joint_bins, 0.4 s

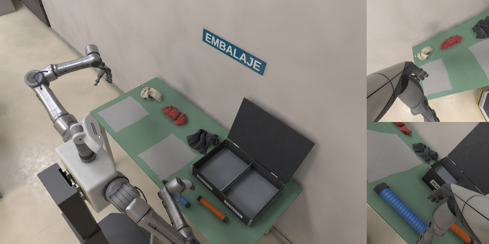R joints 15 62 -54 141 15 -81 65, 431 -256 82, -11 -9 -99, 98 14 -12, 104, tips 9 -10 133, 25 112 135, 6 113 135, -11 113 131. L joints 56 112 -40 113 107 -87 38, 449 542 454, -41 -11 -91, -88 -24 42, 104, tips 9 10 133, 25 -112 135, 7 -113 135, -11 -113 131. Torso joints 792. Base. Camera -128 -791 1603, 47 47 -75, 73 -69 2

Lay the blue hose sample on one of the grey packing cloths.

119 93 124 131 87 103 145 255 128 128 128 128 128 128 128 128 128 128 128 128 128 128 128 128 128 128 128 255 128 128 128 128 128 128 128 128 128 128 128 128 128 128 128 128
